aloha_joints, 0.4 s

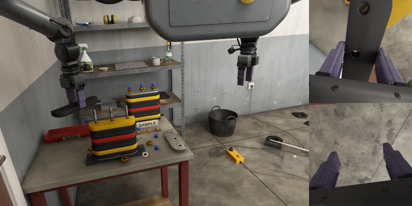R joints 97 61 -121 123 -67 -10 -71, 360 -300 293, 0 0 -100, 65 -76 0, 76. L joints 72 95 -100 126 -67 -15 -102, 260 449 278, 0 0 -100, -64 -77 0, 53. Torso joints 641. Base. Camera -574 181 573, 93 -5 -36, -8 -100 -5
[1.262, 1.662, -1.737, 2.208, -1.161, -0.255, -1.773, 0.56, 1.697, 1.057, -2.111, 2.155, -1.169, -0.180, -1.239, 0.81, 0.641, 0.000, 0.000, 0.000]

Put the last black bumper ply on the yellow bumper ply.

[1.375, 1.423, -1.822, 2.330, -1.256, -0.321, -1.932, 0.46, 1.695, 1.055, -2.112, 2.154, -1.167, -0.182, -1.239, 0.81, 0.642, 0.000, 0.000, 0.000]
